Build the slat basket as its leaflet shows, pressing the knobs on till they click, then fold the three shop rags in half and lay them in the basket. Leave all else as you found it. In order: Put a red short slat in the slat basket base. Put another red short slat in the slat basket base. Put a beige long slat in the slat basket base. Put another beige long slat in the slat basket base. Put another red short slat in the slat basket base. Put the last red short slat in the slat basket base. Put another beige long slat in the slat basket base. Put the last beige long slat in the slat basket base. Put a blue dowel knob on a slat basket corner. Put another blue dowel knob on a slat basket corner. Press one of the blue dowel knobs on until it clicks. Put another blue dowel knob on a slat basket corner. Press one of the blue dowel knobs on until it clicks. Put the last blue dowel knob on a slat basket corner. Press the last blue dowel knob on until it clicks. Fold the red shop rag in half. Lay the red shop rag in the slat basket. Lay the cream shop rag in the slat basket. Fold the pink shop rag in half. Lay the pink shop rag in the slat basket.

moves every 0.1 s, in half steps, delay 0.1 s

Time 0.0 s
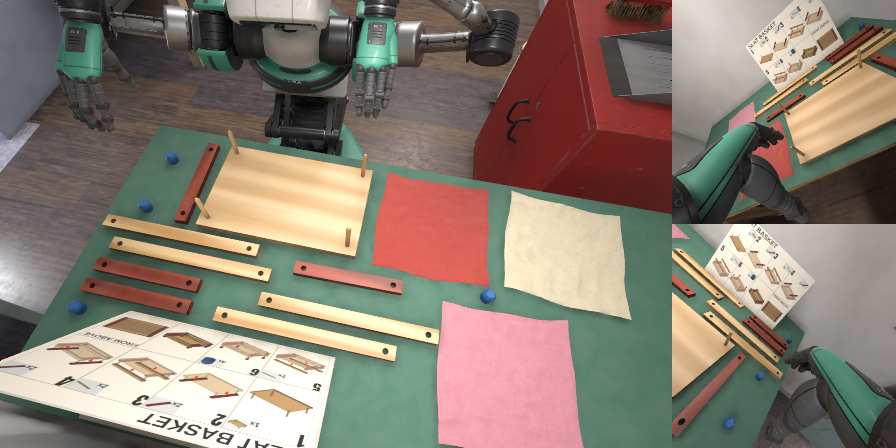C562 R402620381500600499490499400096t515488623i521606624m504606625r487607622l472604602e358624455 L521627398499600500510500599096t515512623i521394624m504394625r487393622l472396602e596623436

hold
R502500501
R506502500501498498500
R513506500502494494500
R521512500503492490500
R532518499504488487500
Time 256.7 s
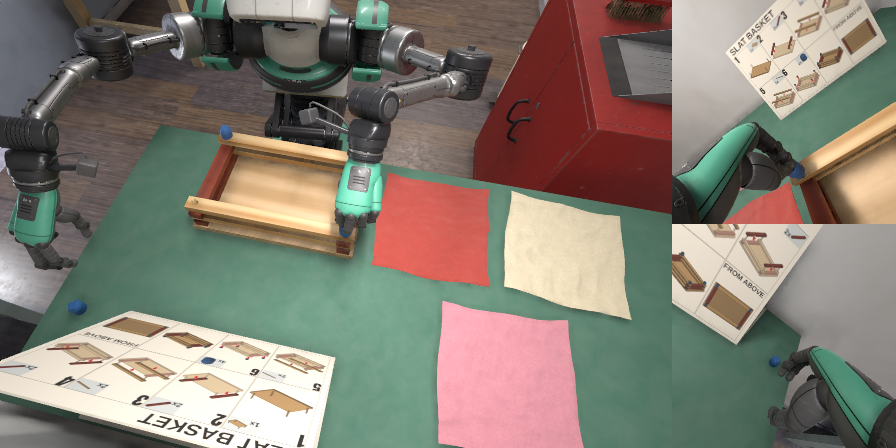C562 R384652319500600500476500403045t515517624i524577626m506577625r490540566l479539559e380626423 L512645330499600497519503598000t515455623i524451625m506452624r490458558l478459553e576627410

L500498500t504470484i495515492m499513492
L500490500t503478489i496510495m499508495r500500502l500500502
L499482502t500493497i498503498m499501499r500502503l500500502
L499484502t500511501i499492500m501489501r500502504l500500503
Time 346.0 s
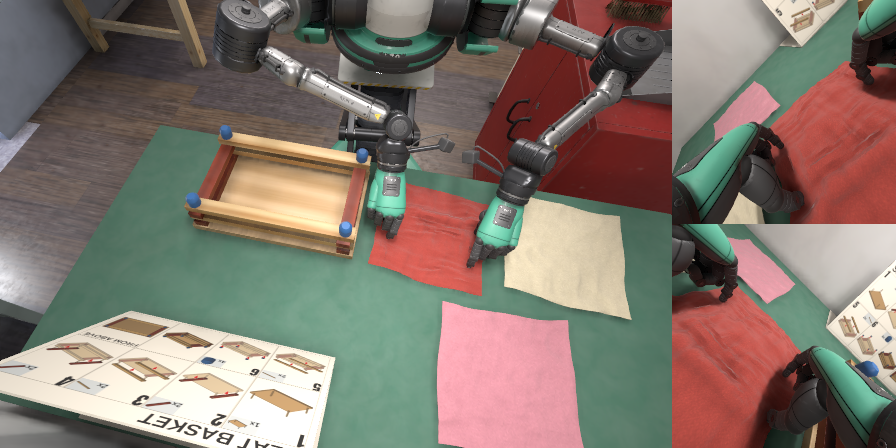C562 R539672345501600500493501400034t515513625i515581626m506544571r490541563l478540557e463600400 L583673329500600500538500592047t515495625i515410625m506456574r490460566l479461560e655617409

Rr500500501 Lt500499500
Rt500506499i500496499l500500501 L501510502501500498500t500496500i501507500
Rt501515498i501486499m500500499r500500499l500500499 Li500506500
Rt502526495i502476496m500500497r500500497l500500498 Li500506500
Rt502531493i503472494 L502510501502500501500t500496500i500507500
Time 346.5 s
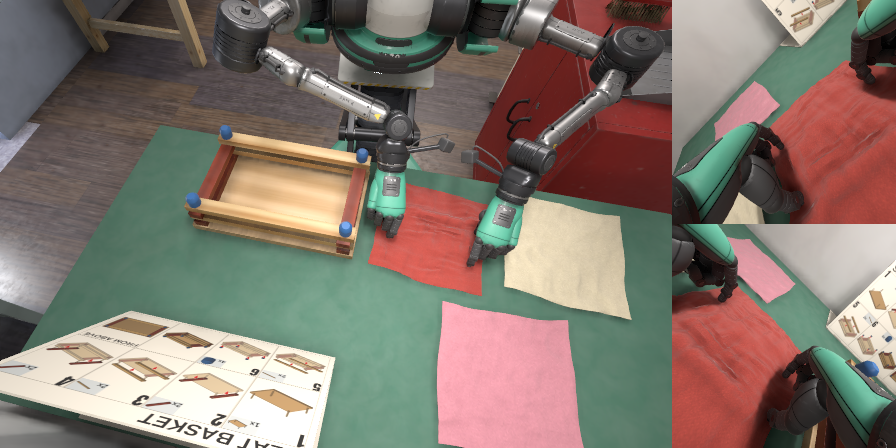C562 R539672345501600500493501400027t515518624i515576625m506544571r490541563l479540557e463600400 L583673329501600499538500592045t515494624i515412625m506456574r490460566l479461560e655617409

Rt502526492i503474492m500500497r500500497l501501498
Rt501517495i502483494m500500497r500501497l501501498
Rt501513496i502487495m500500497l501501498 Li500502500
R500502500m500500497r500501497l500500498
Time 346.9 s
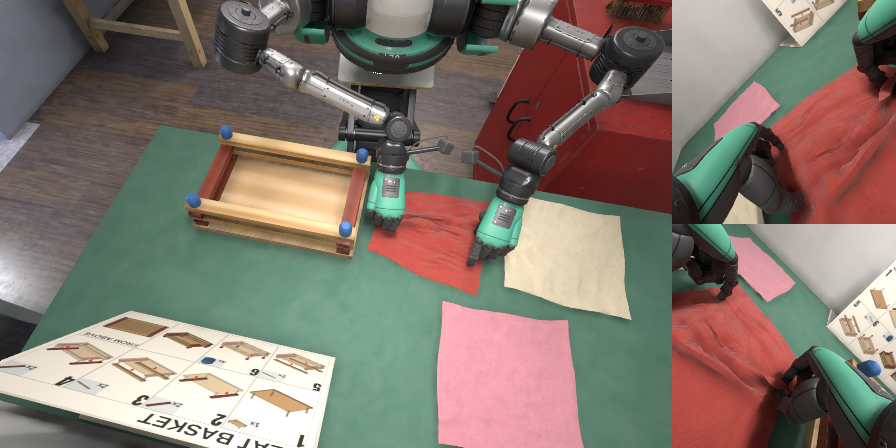C562 R539673345501600501493501400000t516541620i517556621m506544567r490541559l479541554e463601400 L583673329500600499538500592045t515495624i515413625m506456574r490460566l479461560e655617409

Rt502514495i503484494m500500497l500500498 Lt500495500
Rt502514495m500501498r500501498 Lt500497500i500505501
Rt502515494i503482493m500501498l500501499 Lt501486500i502516500m500500498r500500498l500500498
Rt502516493i503481492l500501499 Lt501475498i502527498m500500497r500500497
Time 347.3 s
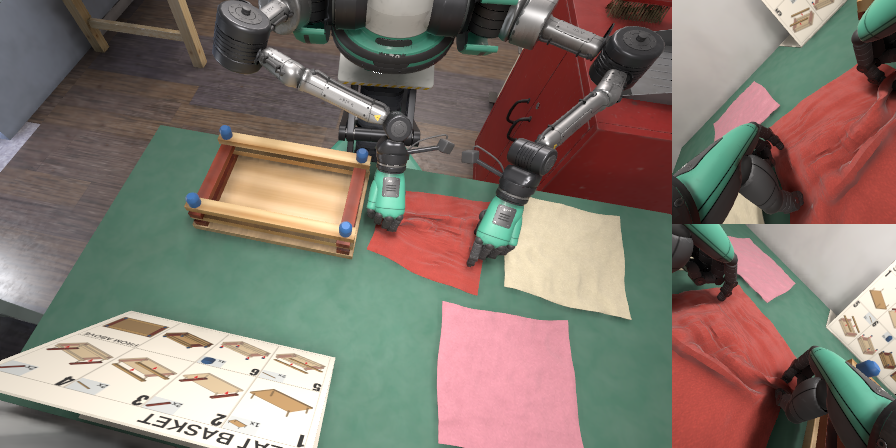C562 R539673345501600500492501400000t517542621i517557623m506544564r490542557l479541552e463601400 L583673329500600499538500592044t515494624i515412625m506456574r490460566l479461560e655617410

Rt502517493i503480492 Lt502470496i503532495m500500497l501500497
Rt502518493 Lt502471494i503529493m500500497r500500497
Ri504480491 Lt502473493i502521493m500500497r500500497l501499497
Rt502519492i504479491 Lt502480494i501512496m500500497r500500497
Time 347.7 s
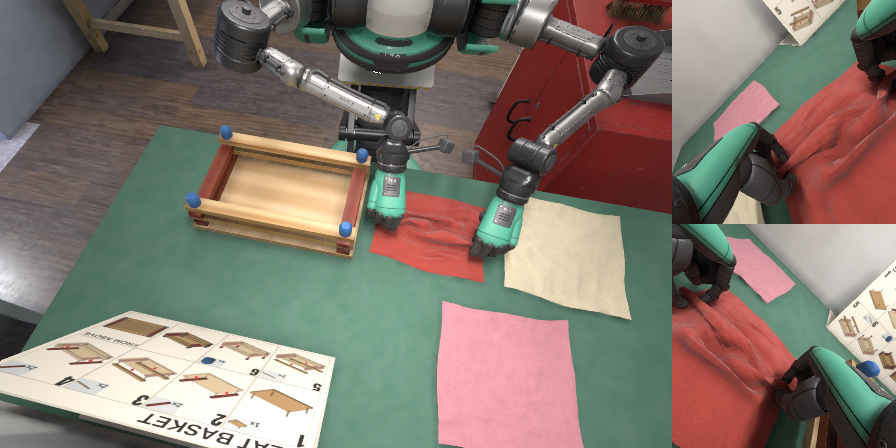C562 R539673345501600500493500400000t516541621i516556623m506545562r490542556l478542551e463601400 L583674330501600500538500593002t516467621i518445620m506456570r490460562l479461557e655617410

Ri504478490 L501506498t501484495i501511497m500500497r500500497l500500498
Rt502520491 Lt501485495i502512497m500500497r500500497l500500498
Lt501483494i502513495m500500497l500500498
Lt502481493i503515494m500500497r499499498l500499498
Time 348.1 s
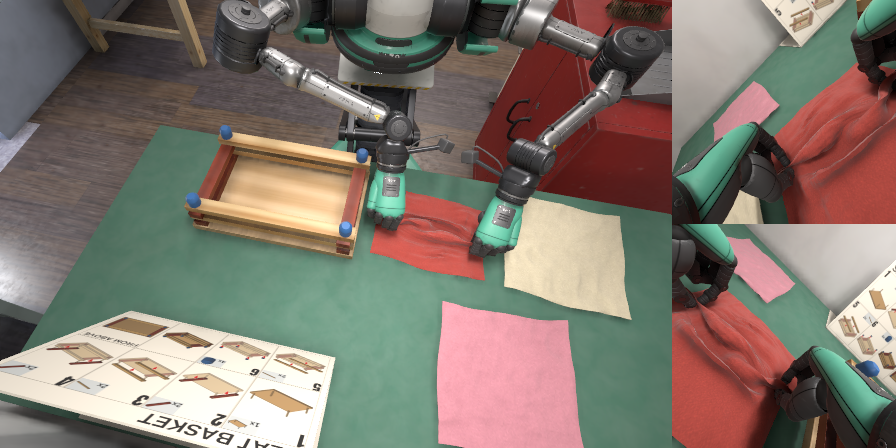C562 R539673345501600500493500400000t516541622i517556624m506545562r490542556l478542551e463601400 L583673330500600500538500592000t516463622i517448621m506456566r491460559l479460553e655617409

Lt502480492i503516493m500499498
Lm500499498r500499499l500499499
Lt502479492i503517493r500499499l500499499
hold
R500504500 L504508499t502478491i503518492r500499499l500499499
R500502500 L504506499t502477490i503518491r500499499
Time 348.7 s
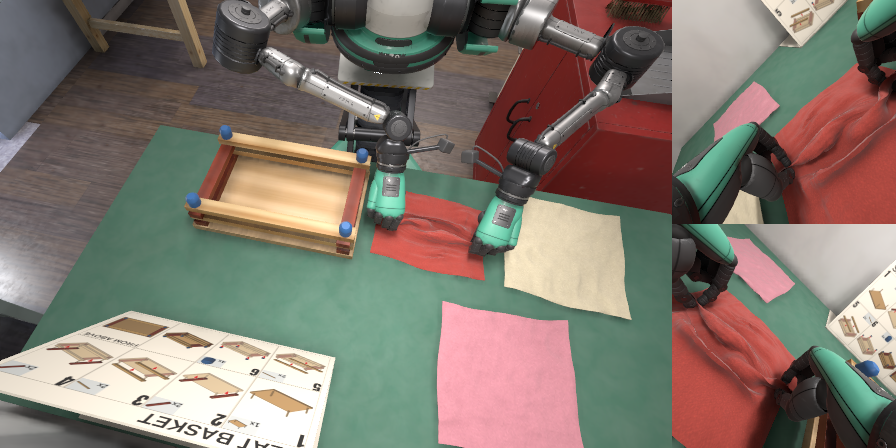C562 R539673345501600500492500400000t517541622i517556624m506545562r490542556l478542551e463601400 L583673330500600499538500592000t517464623i518448622m506455563r490458557l478459551e655617409

R500498500 L504502499t502476490i503519491
R500494500 L504496499r499499499
R500488500 L504492501
R500482500 L504486501t503475490i504520490
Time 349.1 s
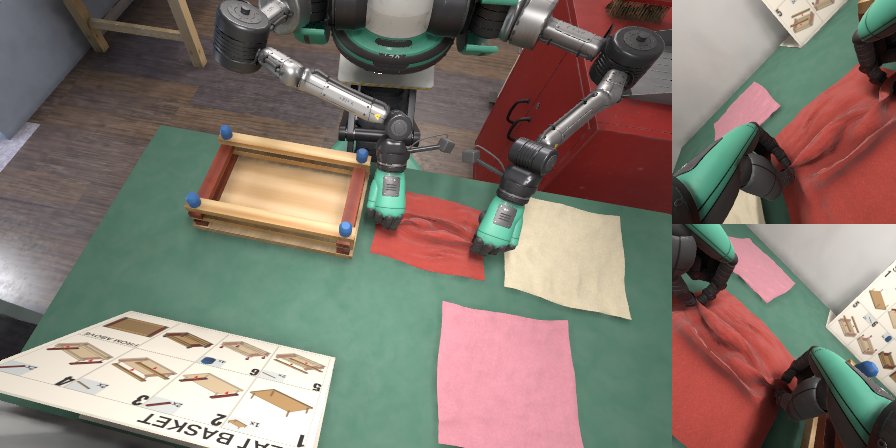C562 R539672345501600501493501400000t517542622i517556624m506545562r490542556l478542551e463600400 L583673329500600500538500592000t516463623i517449623m506455563r490457556l478458551e655616410

R500478500i503477489 L502480501
R500474500 L500472500
R500470500t502521491 L499468502t502475489i504521489
R500468500 L500466500
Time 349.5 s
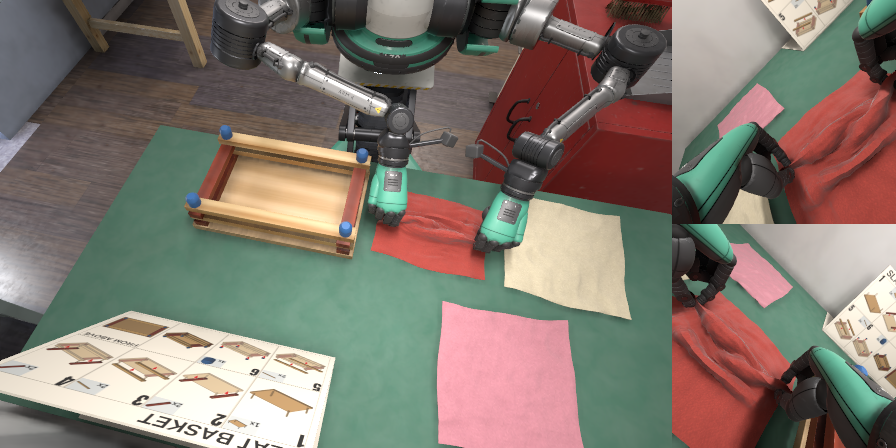C562 R539667345501600501493501400000t517541622i518556624m506545562r490542556l478542551e462599401 L583668329500600500538500593000t516463623i517448623m506455563r489457556l478458551e655615410

R500466500e500480506 L500464500
R500464500 L500462500
R500462500t502521490 L500462500e498484499
R500462500 L500462500
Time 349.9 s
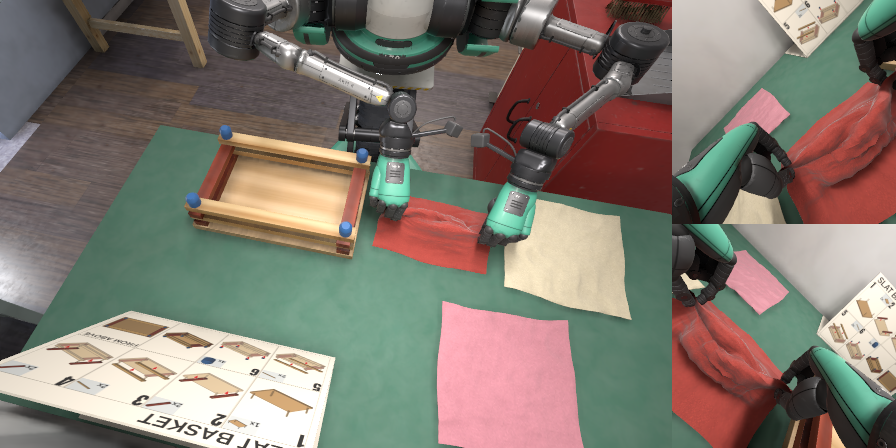C562 R539660345501600501493501400000t517542622i518556624m506545562r490542556l478542551e462595402 L583660329500600500538500592000t516463623i517448623m506455563r489457556l478458551e655614410

R500464500 L499462502
R500462500 L499462502
R500462500 L500462500
R500462500 L499460502
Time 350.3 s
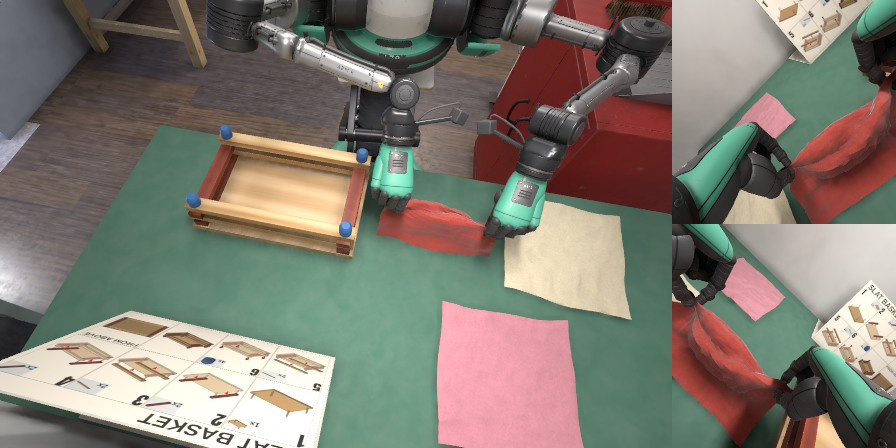C562 R539652345501600501493501400000t517542622i518556624m506545562r490542556l478542551e462593403 L583652330500600500538500592000t516463623i517448623m506455563r489457556l478458551e655611410

R499460502 L499458504
R497458503e497482510 L500458508500502500500
R496456505e499480510 L499456510
R496456505e496480511 L500454513
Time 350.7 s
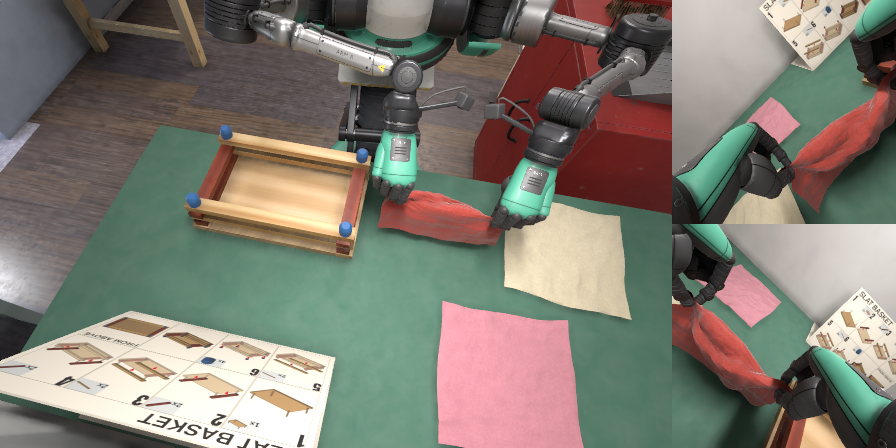C562 R538644346501600501493501400000t517542622i518556624m506545562r490542556l478542551e461590405 L583644331500600500539500592000t516463623i517448623m506455563r489457556l478458551e655609410

R496454505e497484510 L501454511500502500500
R497454503e497484510 L501454511
R496454505e500486508 L499454510
R496456505500498500500e499484510 L499456510500502500500
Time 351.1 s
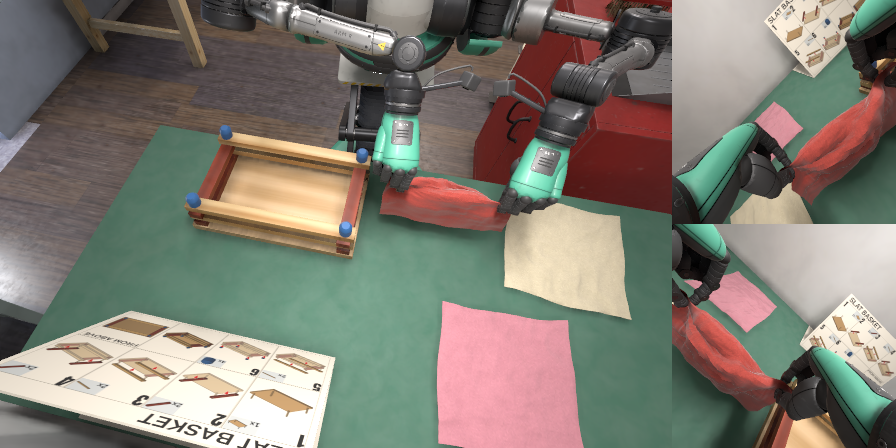C562 R538634347501600500493501400000t517542622i518556624m506545562r490542556l478542551e461586407 L583634333500600500539500592000t516463623i517448623m506455563r489457556l478458551e655606411

R497462503 L499462510
R498470501 L500468508
R499480504 L500478506
R499486502 L501488502
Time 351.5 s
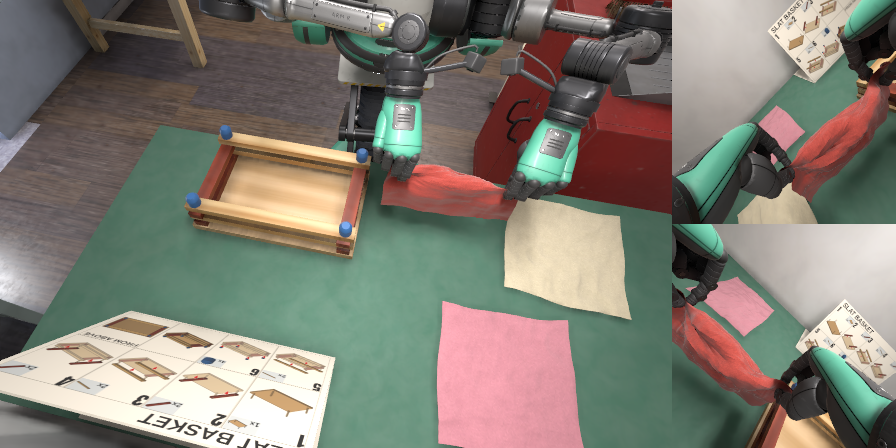C562 R537627347501600501494501400000t517542622i518556624m506545562r490542556l478542551e460583409 L583627335500600500540500592000t516463623i517448623m506455563r489457556l478458551e654604411

hold
hold
hold
hold
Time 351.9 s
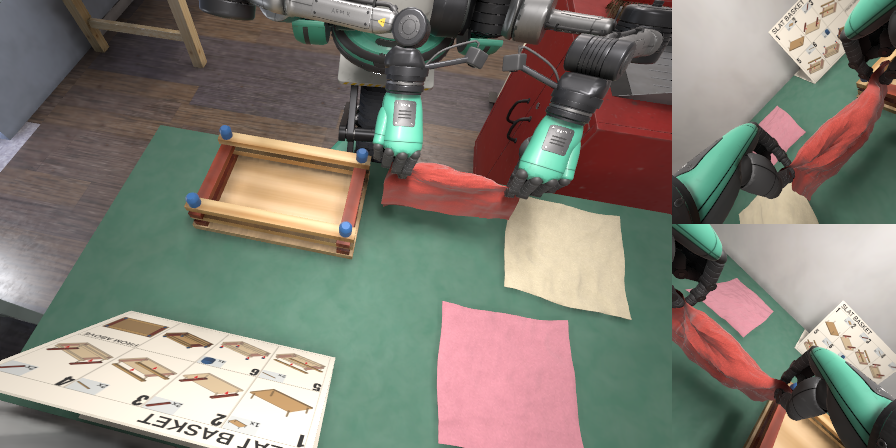C562 R537626347501600501494501400000t517542622i518556624m506545562r490542556l478542551e460583409 L583626335500600500540500592000t516463623i517448623m506455563r489457556l478458551e654603411

hold
hold
hold
hold
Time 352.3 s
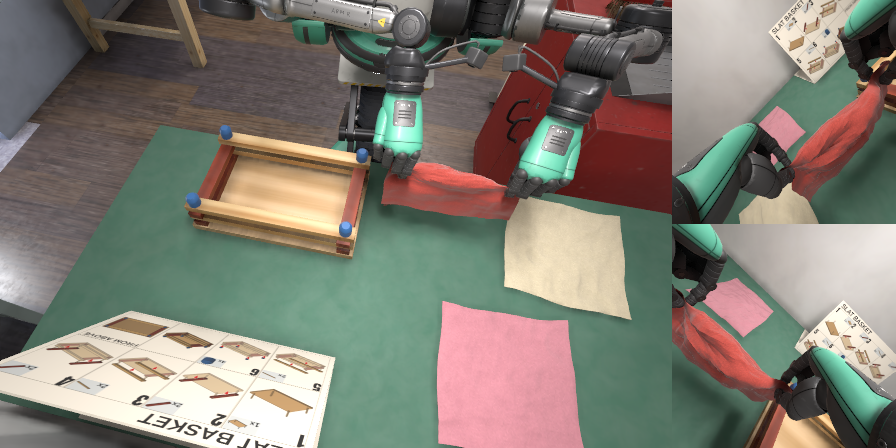C562 R537626347501600501494501400000t517542622i518556624m506545562r490542556l478542551e460583409 L583626335500600500540500592000t516463623i517448623m506455563r489457556l478458551e654603411

hold
hold
hold
hold
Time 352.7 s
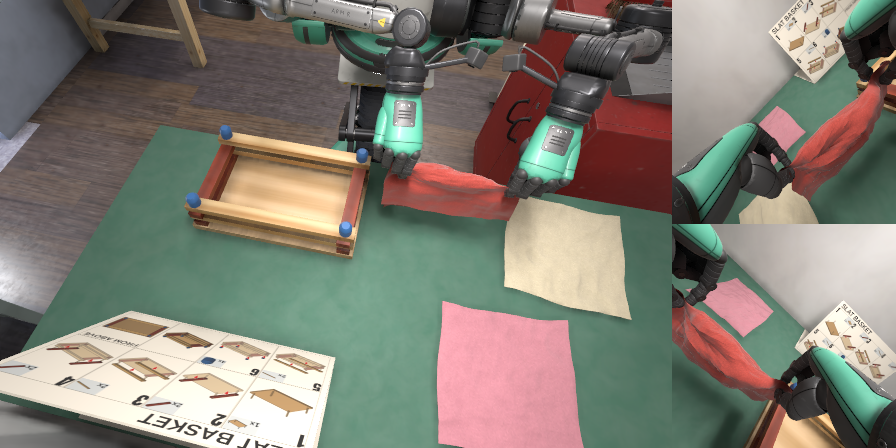C562 R537626347501600501494501400000t517542622i518556624m506545562r490542556l478542551e460583409 L583626335500600500540500592000t516463623i517448623m506455563r489457556l478458551e654603411

hold
hold
hold
hold
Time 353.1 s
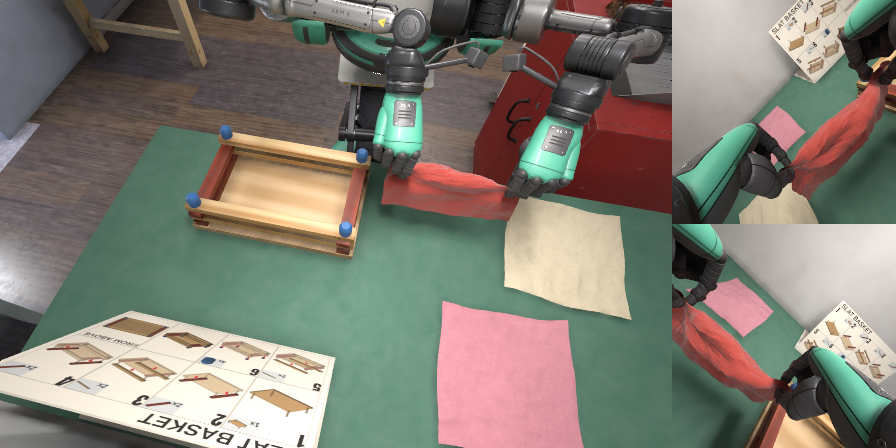C562 R537626347501600501494501400000t517542622i518556624m506545562r490542556l478542551e460583409 L583626335500600500540500592000t516463623i517448623m506455563r489457556l478458551e654603411

hold
R495500503 L496498501
R489498503 L489498503
R480498504 L480498504
R472498504 L473498506498500499500
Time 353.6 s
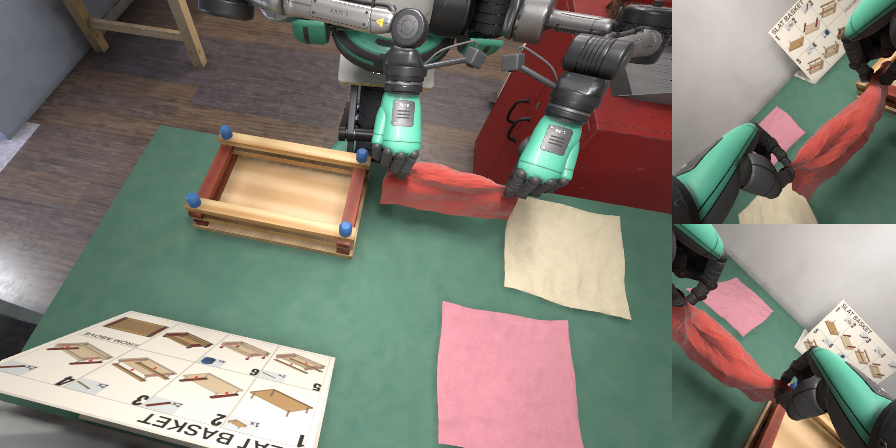C562 R536626348501600501494501400000t517542622i518556624m506545562r490542556l478542551e459583409 L582626335500600500540500592000t516463623i517448623m506455563r489457556l478458551e654603411

R462498507500498500500 L462498507e485484489
R453498509 L453498509500498500500
R443496510 L444496512
R436498510502498501500 L437496514500498500500
